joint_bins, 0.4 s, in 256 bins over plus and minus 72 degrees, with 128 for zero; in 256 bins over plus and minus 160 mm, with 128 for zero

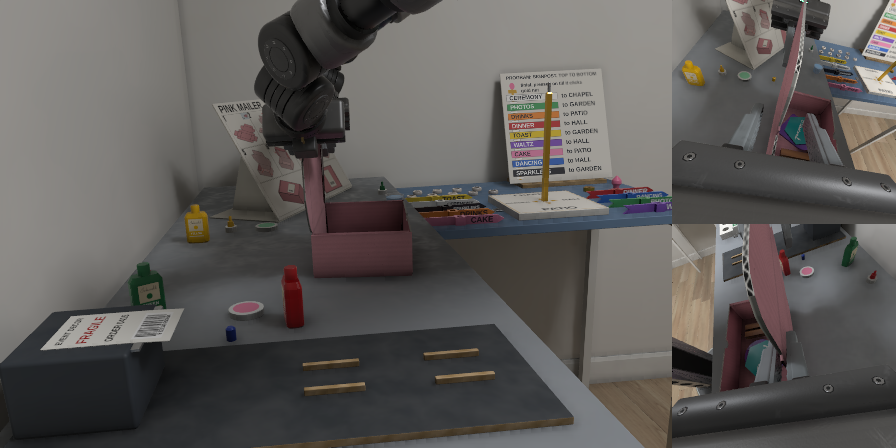R joints 69 43 -105 69 -27 43 39, 566 -232 183, 0 82 -58, 100 -1 -1, 8. L joints 60 16 -88 66 -27 25 46, 569 -69 207, -1 -91 -42, -100 0 1, 49. Torso joints 923. Base. Camera 500 821 305, 4 -97 -25, -100 -3 -5

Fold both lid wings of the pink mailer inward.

128 128 128 128 128 128 128 0 133 141 130 133 122 136 127 116 128 128 128 128
